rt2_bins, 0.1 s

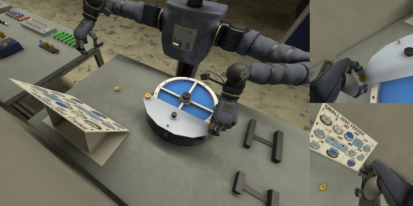R 439 -351 242, 0 0 -100, 98 -20 0, 36, tips 15 21 124, 24 72 125, 6 72 125, -10 40 66, -22 39 60. L 462 300 134, 0 -1 -100, -97 -25 0, 32, tips 15 -24 124, 23 -70 125, 6 -70 125, -10 -40 66, -21 -40 59. Base. Camera 815 230 641, -52 -30 -80, -51 86 1

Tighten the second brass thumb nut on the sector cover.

0 128 128 128 128 128 128 160 128 128 128 128 128 128 128 128 128 128 128 128 128 128 128 128 128 128 128 128 148 212 128 130 128 128 125 128 128 125 128 128 128 128 128 128 128 128 128 128
